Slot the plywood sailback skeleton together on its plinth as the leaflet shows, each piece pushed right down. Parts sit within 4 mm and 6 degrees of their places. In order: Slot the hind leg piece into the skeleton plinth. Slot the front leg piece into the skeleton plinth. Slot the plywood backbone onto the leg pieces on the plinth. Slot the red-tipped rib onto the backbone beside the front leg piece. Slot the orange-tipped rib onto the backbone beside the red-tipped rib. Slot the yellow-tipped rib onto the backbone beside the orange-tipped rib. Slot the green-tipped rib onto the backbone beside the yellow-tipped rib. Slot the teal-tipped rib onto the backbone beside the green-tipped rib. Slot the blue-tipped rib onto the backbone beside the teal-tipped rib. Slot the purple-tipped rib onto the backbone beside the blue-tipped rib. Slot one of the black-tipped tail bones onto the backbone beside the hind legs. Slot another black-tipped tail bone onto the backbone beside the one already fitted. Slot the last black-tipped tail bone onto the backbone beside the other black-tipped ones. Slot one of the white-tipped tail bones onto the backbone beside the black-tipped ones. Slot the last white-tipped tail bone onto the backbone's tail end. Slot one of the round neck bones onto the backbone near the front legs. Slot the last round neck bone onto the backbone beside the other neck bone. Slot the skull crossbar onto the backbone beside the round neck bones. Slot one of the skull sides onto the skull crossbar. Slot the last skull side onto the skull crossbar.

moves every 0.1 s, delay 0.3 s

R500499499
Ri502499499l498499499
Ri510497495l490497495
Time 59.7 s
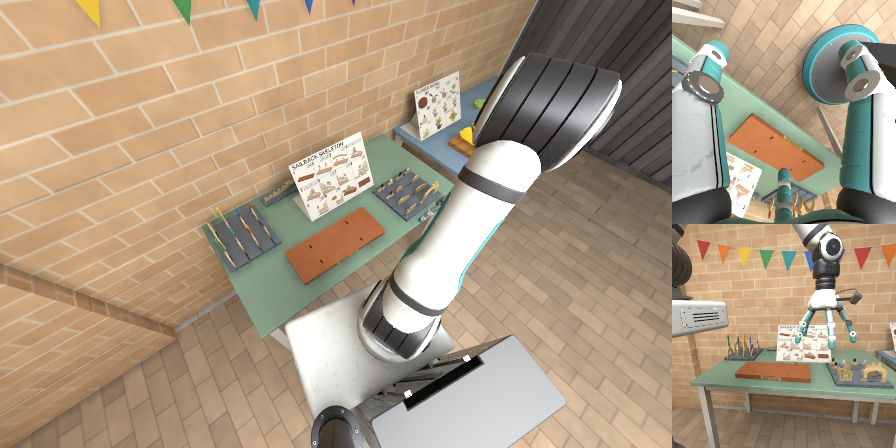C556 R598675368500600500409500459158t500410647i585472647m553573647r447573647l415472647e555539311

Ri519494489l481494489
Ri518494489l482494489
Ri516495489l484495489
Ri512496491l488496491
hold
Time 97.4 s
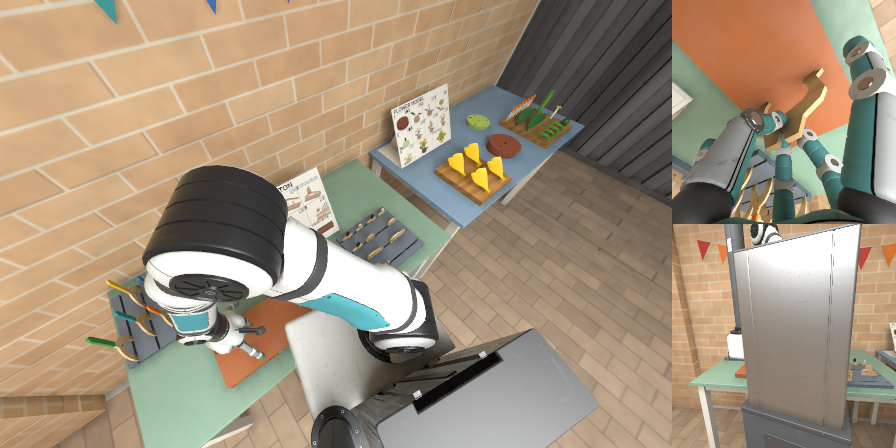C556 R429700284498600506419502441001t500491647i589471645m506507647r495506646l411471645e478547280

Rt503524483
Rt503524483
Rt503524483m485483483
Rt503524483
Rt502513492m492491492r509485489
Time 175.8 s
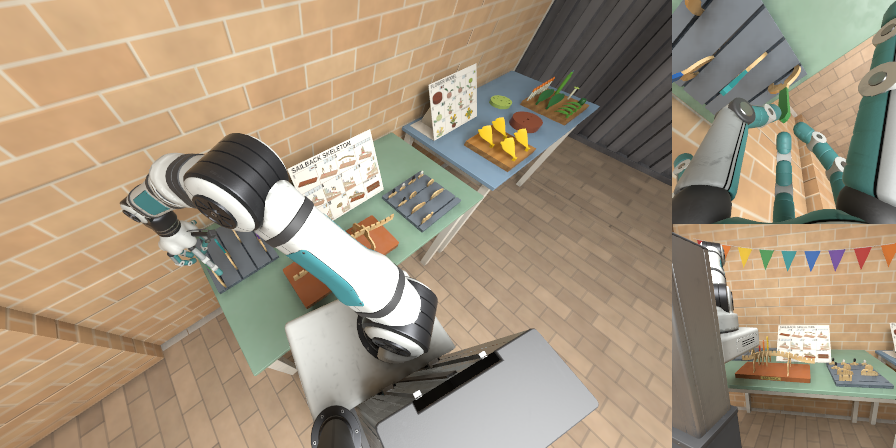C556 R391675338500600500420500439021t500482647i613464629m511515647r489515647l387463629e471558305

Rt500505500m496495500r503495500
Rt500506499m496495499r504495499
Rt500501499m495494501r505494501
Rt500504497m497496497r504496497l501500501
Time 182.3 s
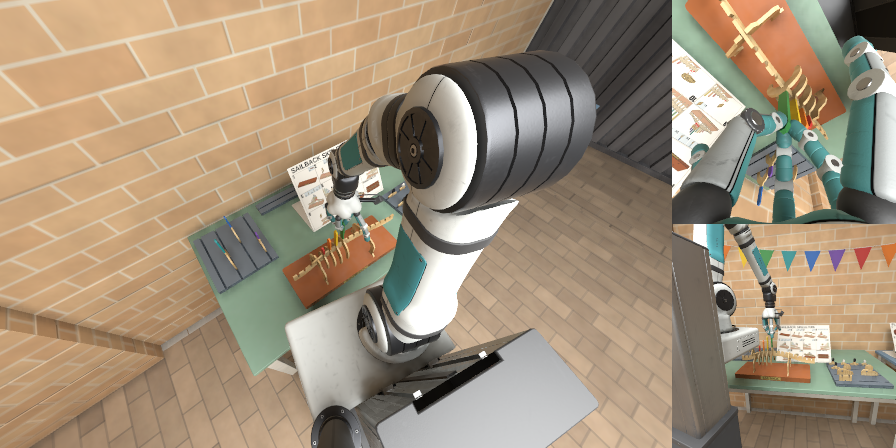C556 R507663360500600500418499443003t500492646i589471645m506508647r494508647l400468640e528530290

R501505500
R501505500
hold
hold
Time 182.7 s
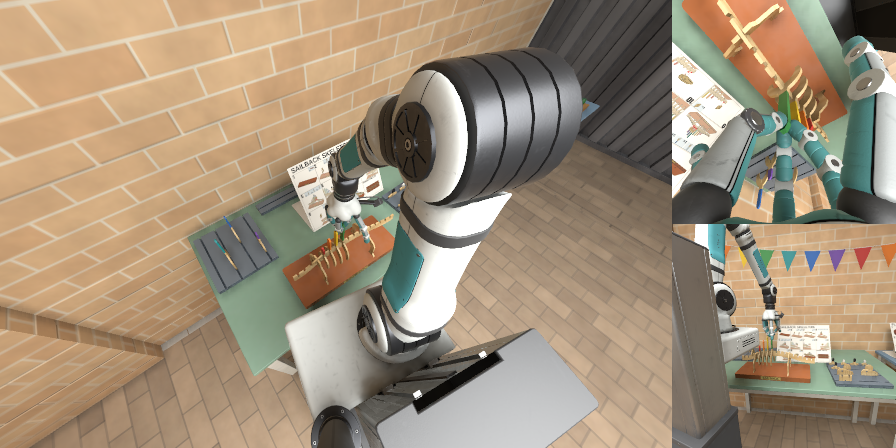C556 R507665360500600500418499443003t500492646i589471645m506508647r494508647l400468640e527530292

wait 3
R500500499
hold
hold
R501500500m490490492r509490492
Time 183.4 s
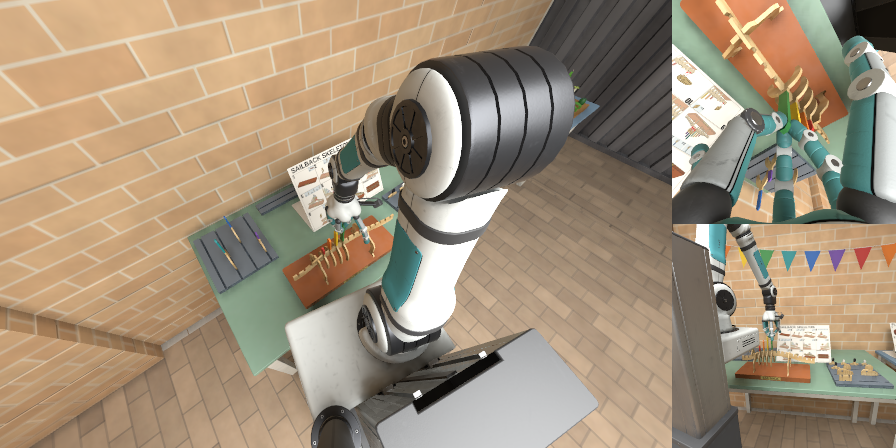C556 R506666360499600500418499443003t500492646i589471645m506508647r494508647l400468640e527530292

Rt500506496m495495496r505495496
Rt500499500m501500500r501500500
Rr500501500
Rm500501500r500501500
Rt500500499m500501499r499501499
Rt500499499
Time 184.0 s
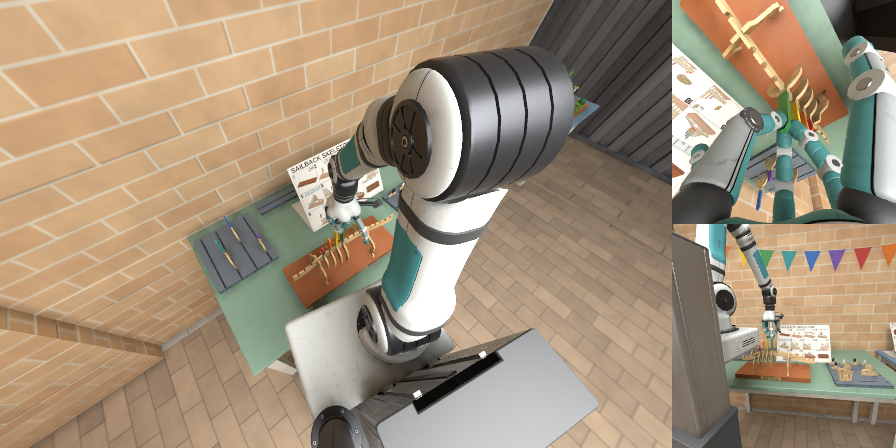C556 R506666360500600500418499443007t500490646i589471645m508510648r493510648l400468640e527530292

Rt500494500i503499499m503504500r497504500l498499499
Rt500489500i512496493m504506499r495506499l494498495
Rt500492501i513496492r496505500l492497493
Rt500497501i513496492r498503500l493498494
Ri511496492m501501500r499501500l494498495
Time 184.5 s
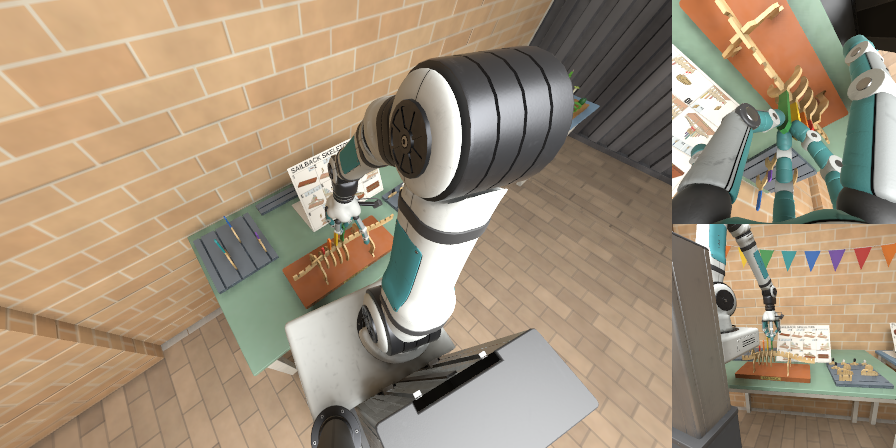C556 R506666360500600500418499443016t500484646i593470643m510513647r491513647l399468640e527530293

Ri509497493l489496490
Ri508498494
Ri505498496
Rl493498494
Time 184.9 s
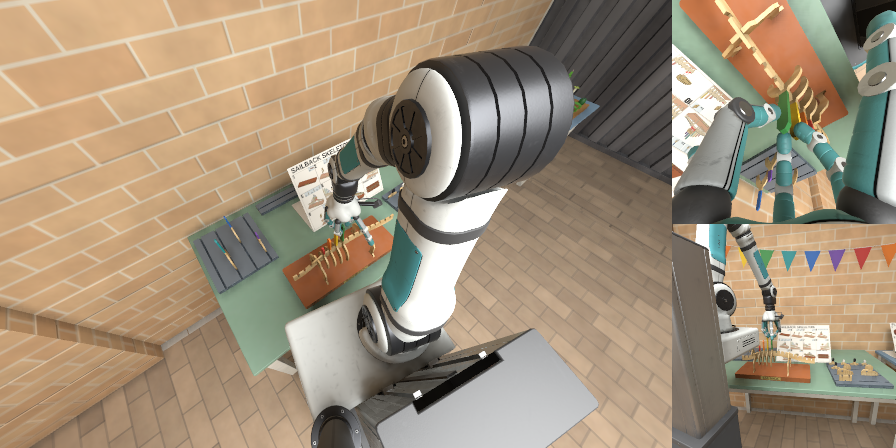C556 R506666360500600500418499443023t500481647i607465634m512516646r489516647l395466637e527530293

Rl496499496
Rl496499496
R501499500
R501496500
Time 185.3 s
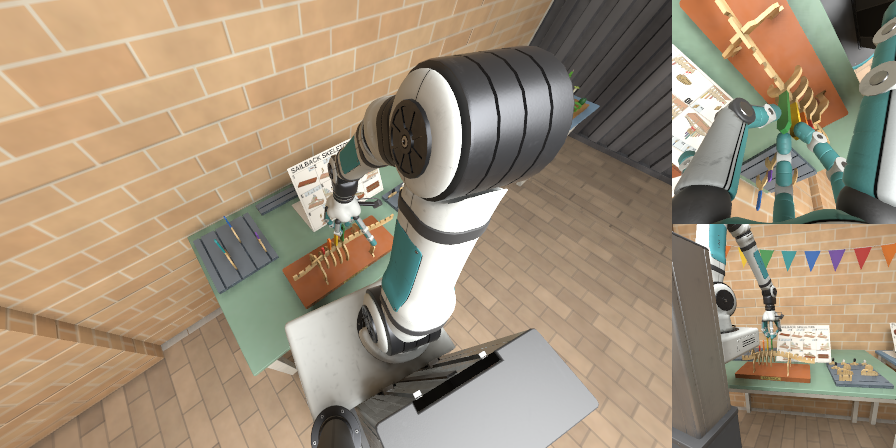C556 R506666360500600500418499443023t500481647i613463629m512516646r489516647l389464631e527530293

R501493500
R499488499
R495484499
R484486499
R469493499
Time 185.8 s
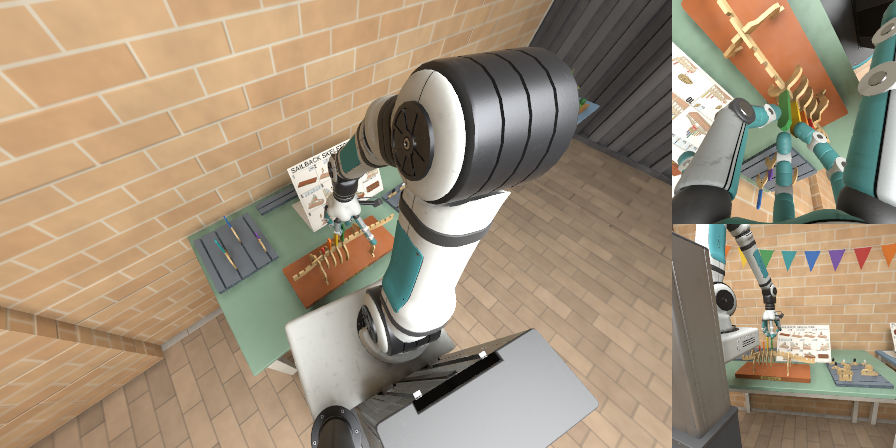C556 R506664360500600500418499443023t500481647i613463629m512516646r488516647l390464631e527530290

R454498498499499500500
R442500498
R435500498
R433499497500499501500
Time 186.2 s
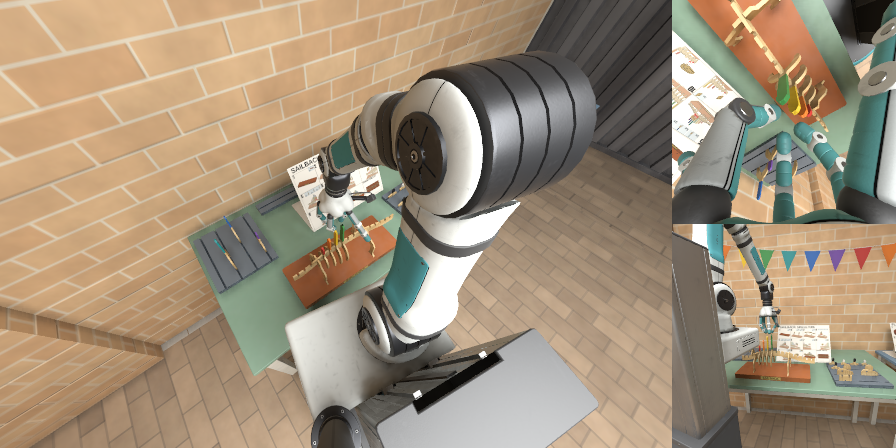C556 R496660360500600500418500443023t500481647i613463629m512516646r488516647l390464631e525530291

R434499497
R434499497
R434500497
R434500497500499501500
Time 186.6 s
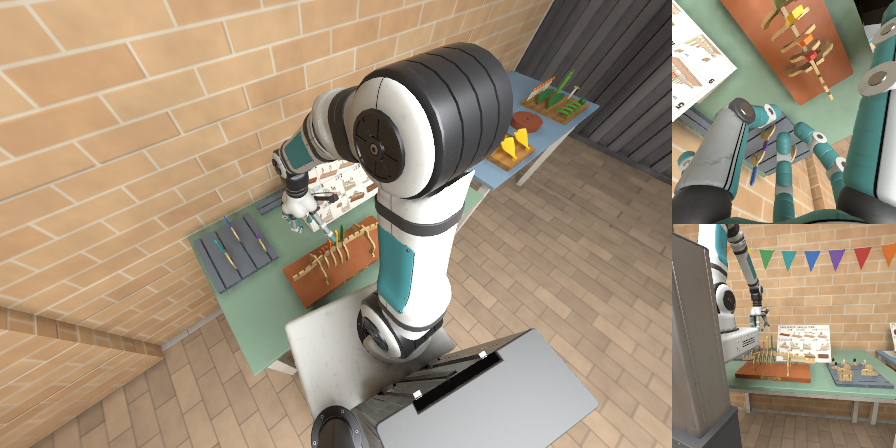C556 R468660359501600500419500441023t500481647i613463629m512516646r488516647l390464631e515533298

R434503498
R434508498
R434517497
R435526497500499501500
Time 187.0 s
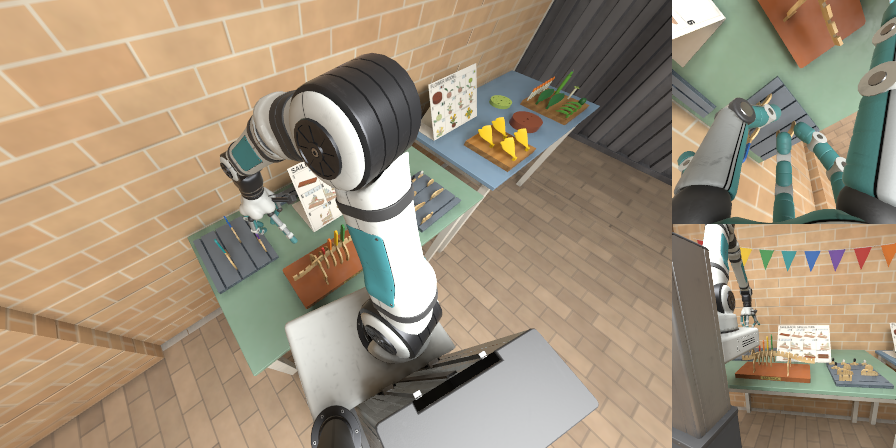C556 R439660358501600500420501441023t500481647i613463629m512516646r488516647l390464631e500539305

R441530498
R451528499
R467520499
R483511499
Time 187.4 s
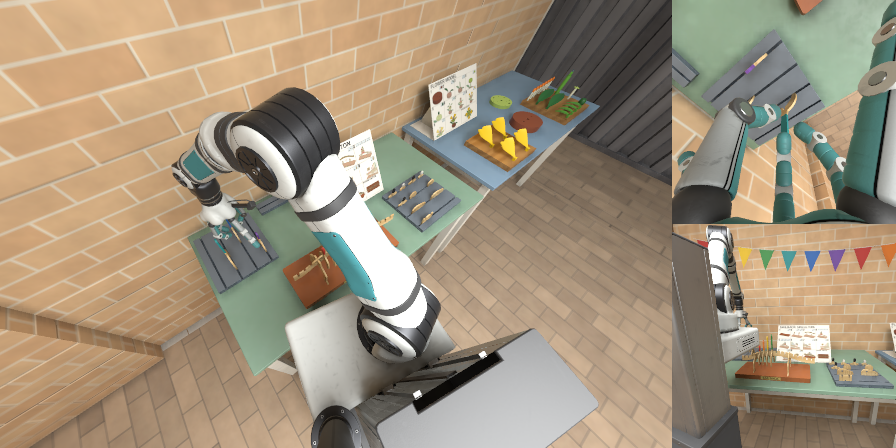C556 R414667357501600500420501440023t500481647i613463629m512516646r488516647l389464631e485549310

R494504500
R499501500
hold
hold
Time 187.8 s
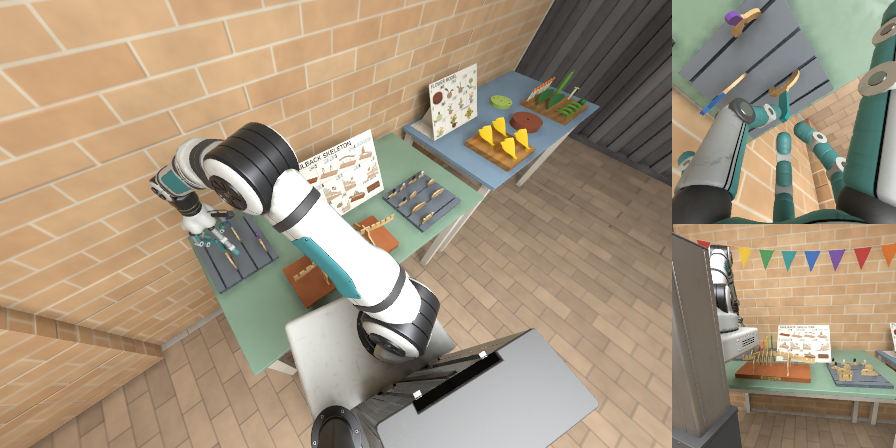C556 R398676356501600499420501440023t500481647i612463629m512516646r488516647l389464631e474560313

R501500500t500501500l498499498
R501506500500499501500t500504500m498497500r502497500
R502512500t500506500m497496500r503496500
R502513500t500506500r503496500
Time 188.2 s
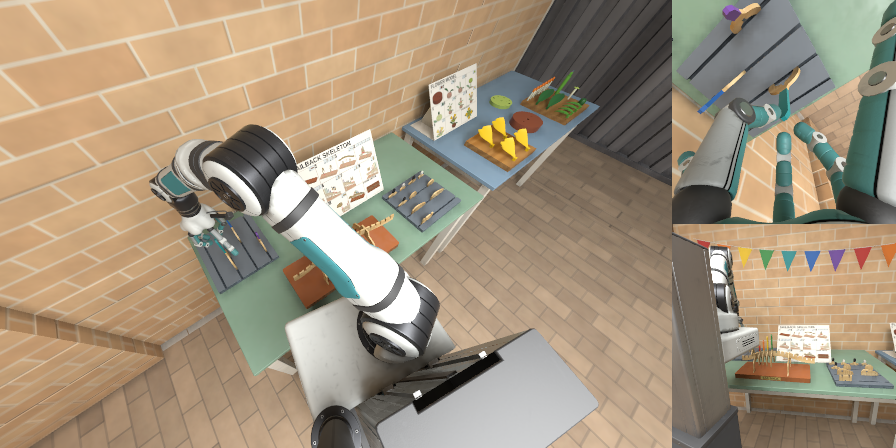C556 R397677356500600500420500440023t500481647i612463629m512516646r488516647l390464631e473561313

R502509499501500501500t500506500m497496500r503496500
R501503499t500506500m497496500r503496500
Rt500506500m497496500r503495500
R501498500500500500500t500503500m497496500r504495500
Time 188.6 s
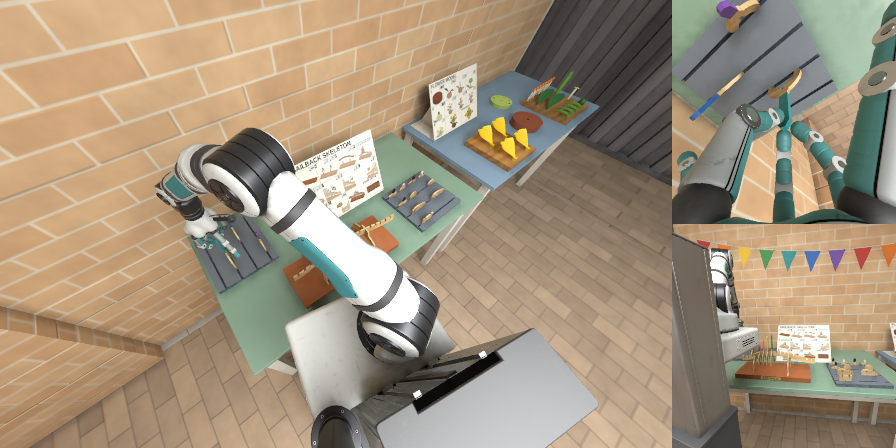C556 R397682356500600500421499439013t500487647i612463629m509512647r491512647l389464631e472563314

Rt500504497m498497498r503497497
Rt500510493i498501502m495493494r505493494l501500500
Rt500515490i495502505m492490492r507490491l504501503
R501496499t500515490i493503506m492490492r508489492l506502505
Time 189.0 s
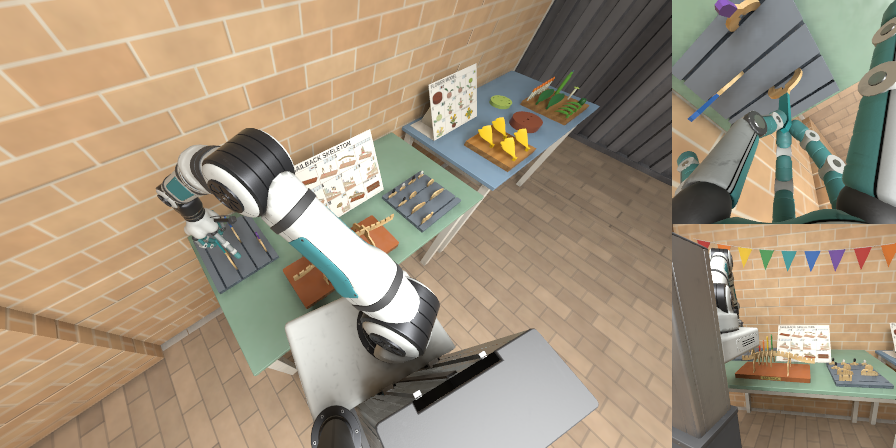C556 R397682356499600500421500439006t500491648i612463629m507509648r493509648l389464631e471563314

R501494499t500514491i493502506m493490493l505502504
R502490499i494502505l503501502
R502488500i494502505l501501501
R501488500
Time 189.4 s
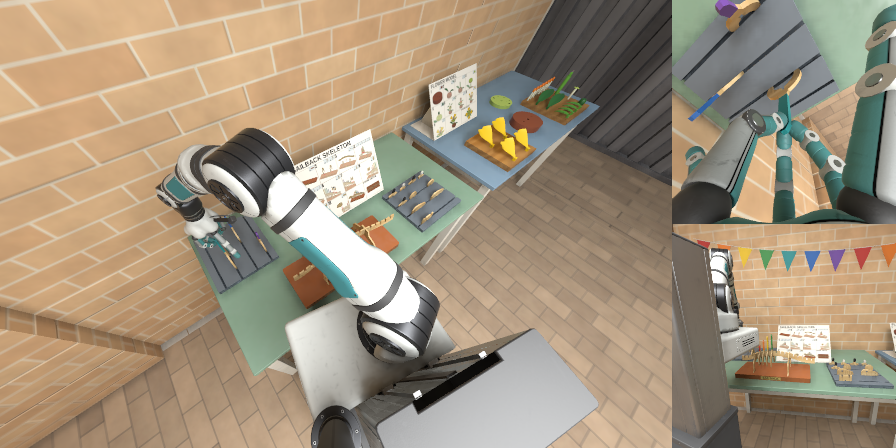C556 R397682356499600500421500439004t500492646i606466635m507509646r494509647l398467638e472563313

R501490500
Rr507489493l500500499
hold
hold
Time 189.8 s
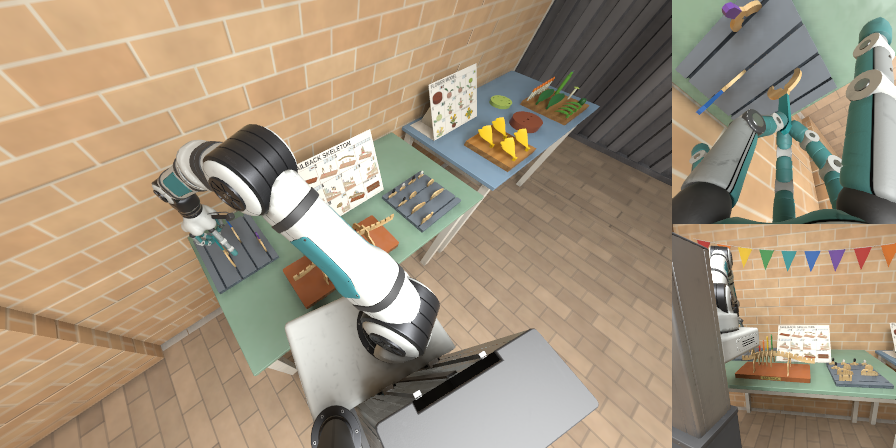C556 R397678356499600500421499439004t500492646i601467639m507509646r494509647l400468640e473561313

R505495498t500513492r507489492l506501503
R510489497
R523476494l507502504
R538464491l506502503
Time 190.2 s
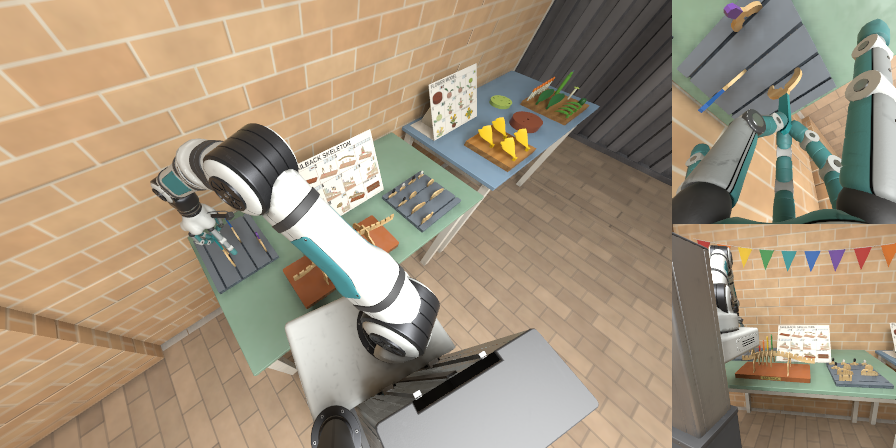C556 R398677356499600500421500439004t500492646i600467640m507509646r494509647l402468640e474560312

R552454490
R560451490
R564450491499501499500
R564450493
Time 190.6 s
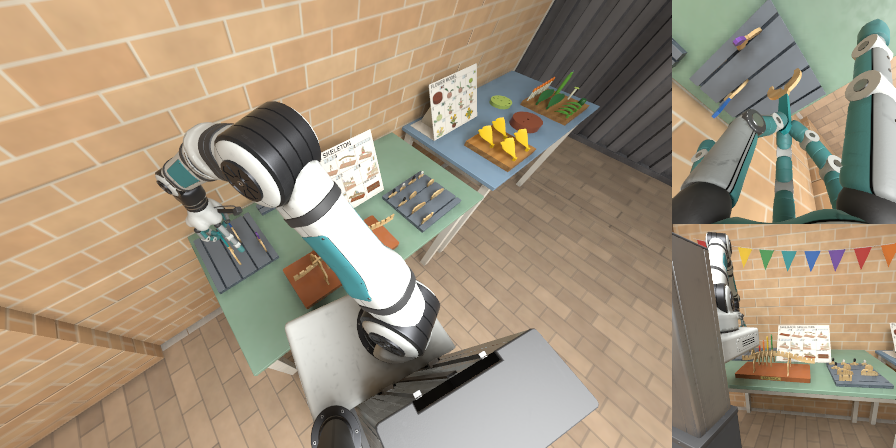C556 R412663353499600501421499439004t500492646i600467640m507509646r494509646l410470645e487546307

R564449496
R564449498500501499500
R565450501
R565452504
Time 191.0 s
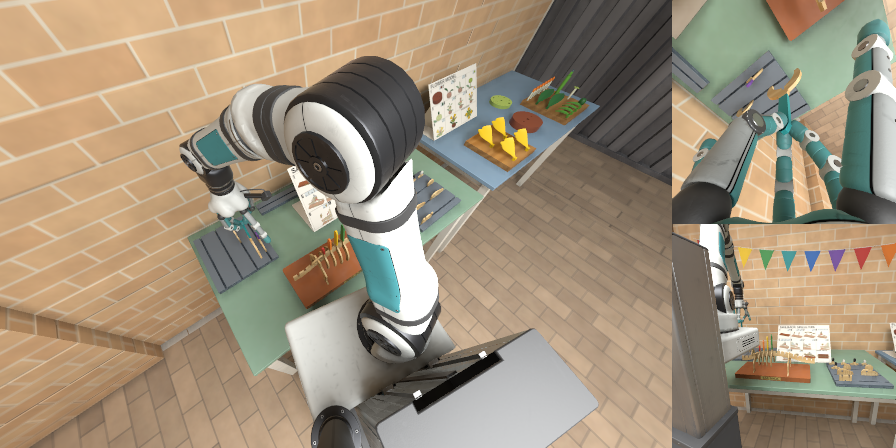C556 R439641350498600500420499440004t500492646i600467640m507509646r494509646l411471645e512533294

R564460506
R563470509499501498500
R563483512
R563494515
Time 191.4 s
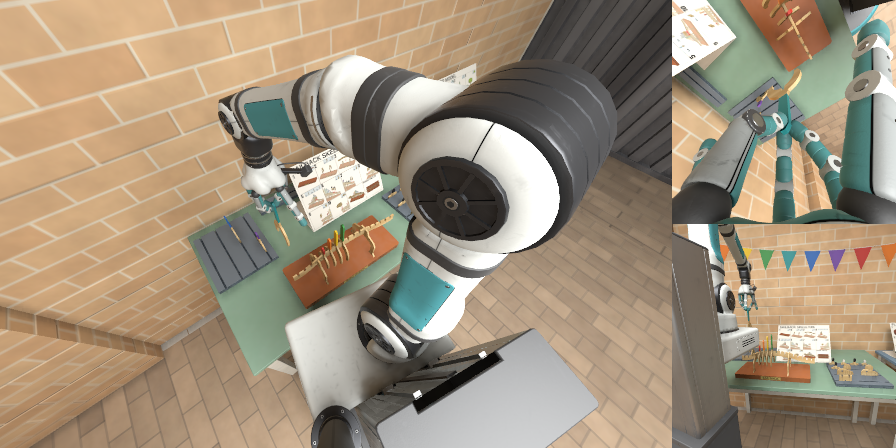C556 R466622352498600500419499441004t500492646i600467640m507509646r494509646l411471645e531529278

R563503517
R561510519500501499500
R554522518
R544534516
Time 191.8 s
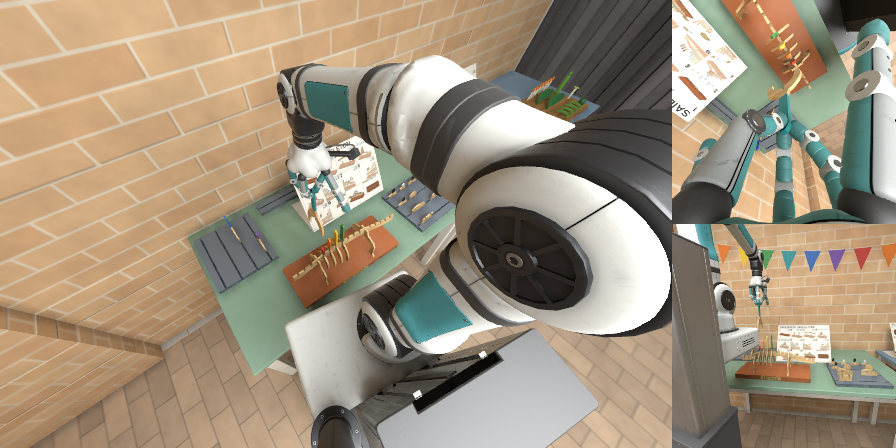C556 R493618357499600499419499441004t500492646i600467640m507509646r494509646l411471645e536530269

R528543511
R514548506
R506550503
R502549501
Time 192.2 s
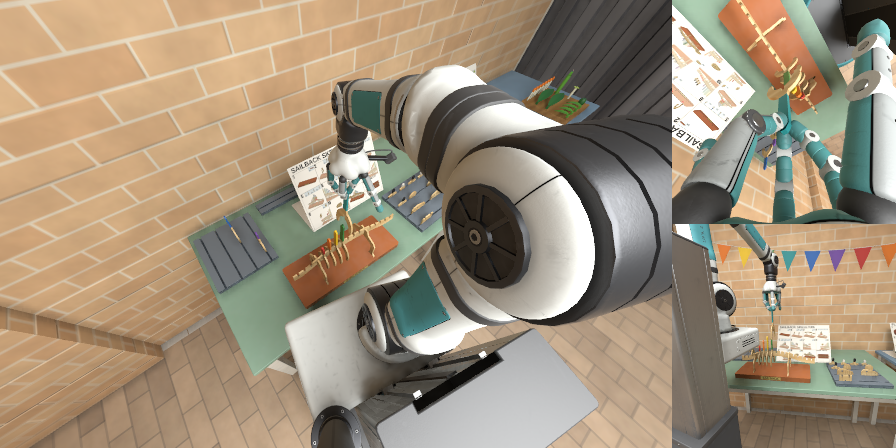C556 R511632363499600499418498442004t500492646i600467640m507509646r494509646l411471645e532529273

R501543500m494489493
R501535499
R501523499
R501511500
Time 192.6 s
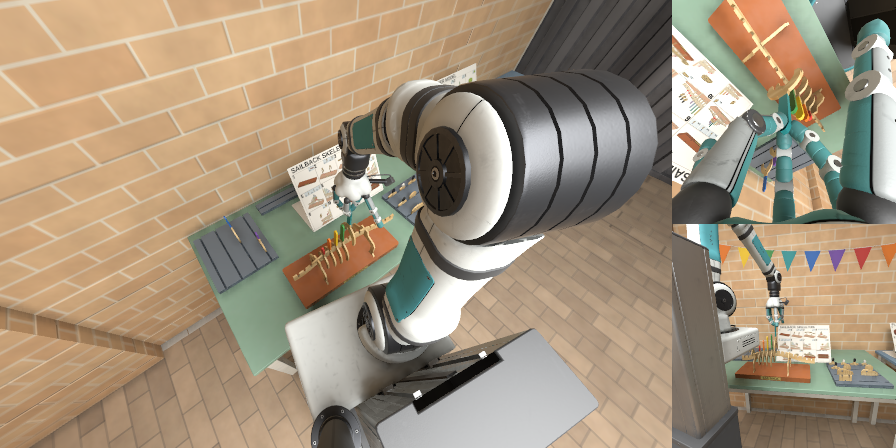C556 R512652364499600499419499442004t500492646i600467640m507509646r494509646l411471645e530529285

R501503500
R501501499
hold
hold
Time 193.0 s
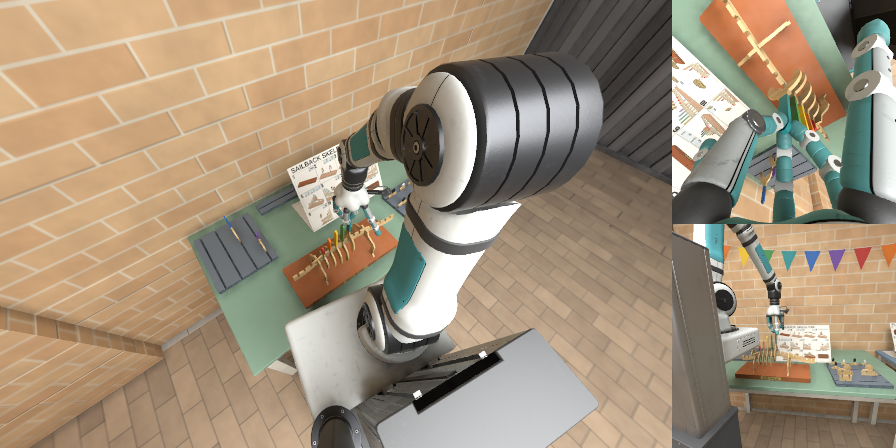C556 R512659364500600499419499442004t500492646i600467640m507509646r494509646l411471645e529530289

hold
R500500500500501500500
R500500500500501499500
R500501500
R501501500
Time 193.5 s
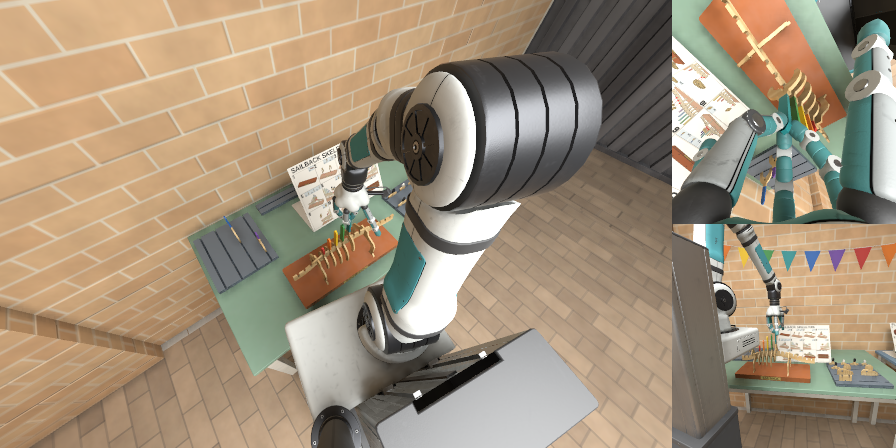C556 R512659364500600499418499443004t500492646i600467640m507509646r494509646l411471645e529530289

R501502500
R501504500
R501505499
R501505499
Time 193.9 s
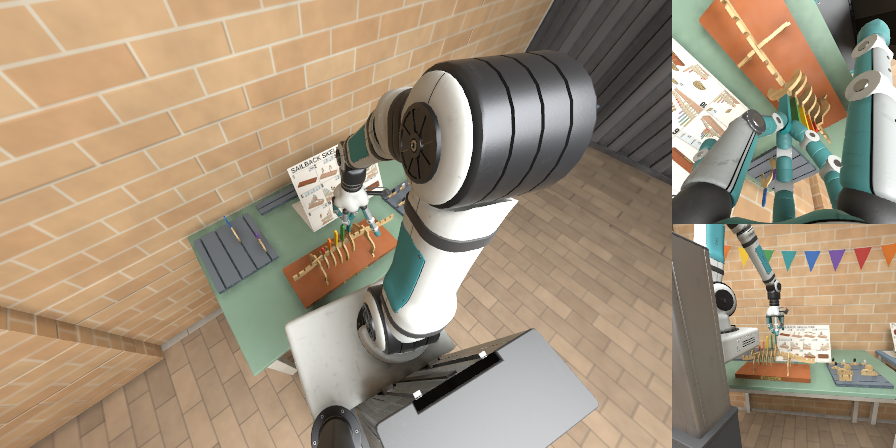C556 R512660364501600499418500443004t500492646i600467640m507509646r494509646l411471645e528530290

R501505500
R501505500
R501505500
R501505499m493489492r506489493
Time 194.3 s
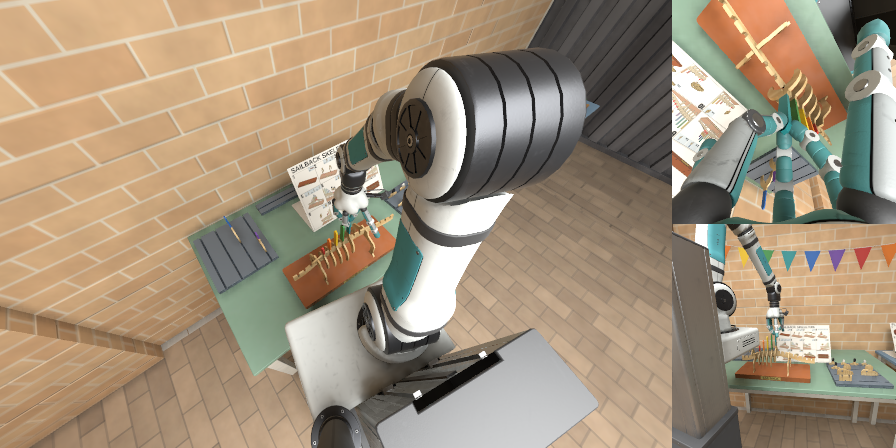C556 R512663364501600499418500443004t500492646i600467640m507509646r494509646l411471645e528530292

R501505499
R501505500
R501505500
R501505499
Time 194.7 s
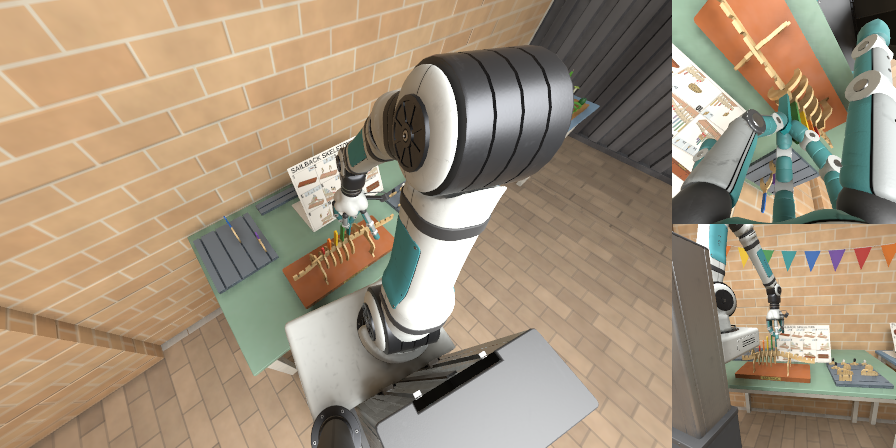C556 R512665364501600499418500443004t500492646i600467640m507509646r494509646l411471645e528531294

R501505499
R501505500
R501504500
hold
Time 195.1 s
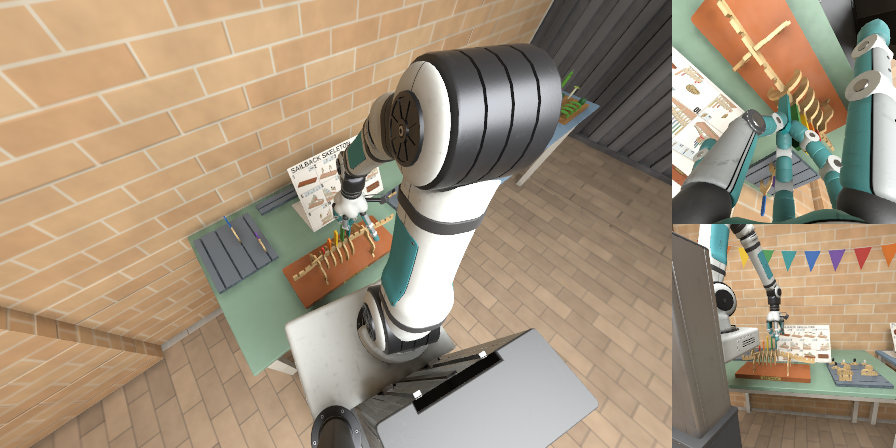C556 R512668364501600499418500443004t500492646i600467640m507509646r494509646l411471645e527531296

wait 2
Rt500512492m494490493
Rt500506497m497495497r503495497
Rt500501500m500501500r500501500
Rt500499500
Rm500501500r500501500
Rt500499499m501500499r499500499
Rt500499499m501501499r499501499
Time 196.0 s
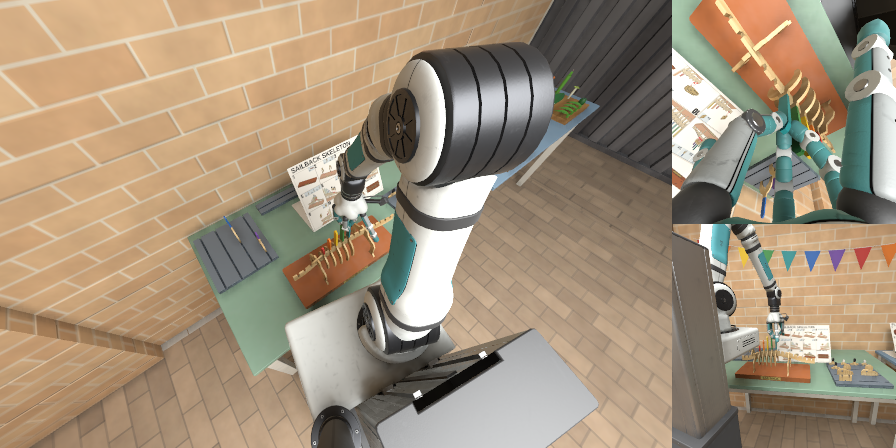C556 R512669364501600499418500443007t500490647i600467640m507510647r493510647l411471645e527531297

Rt500494500i502499499m503504500r497504500l497499499
Rt500490500i507498495m505507501r495506501l488496493
Rt500492500i509497493m504505500r496505500l487496492
Rt500496500i507498494m502502500r498502500l485495490
Rl489497492
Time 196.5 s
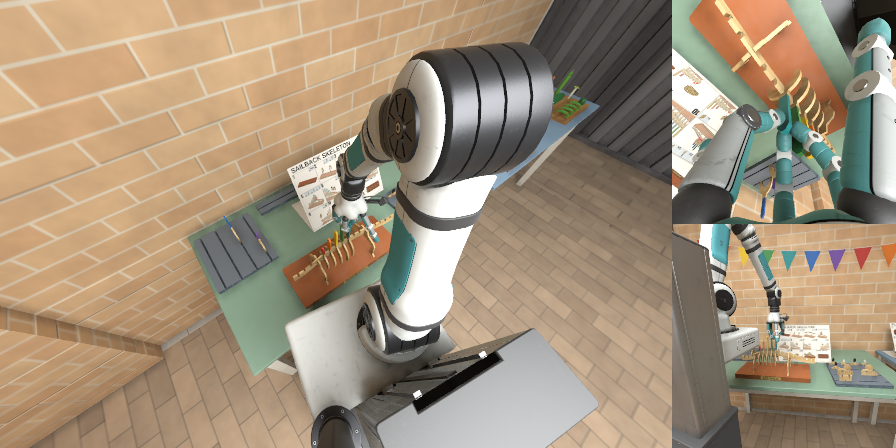C556 R512669364501600499418500443017t500484646i602467639m510514646r490513646l407469643e527531297

Ri505498495l491497493
Rl494498495
Ri504499497m499500500
hold
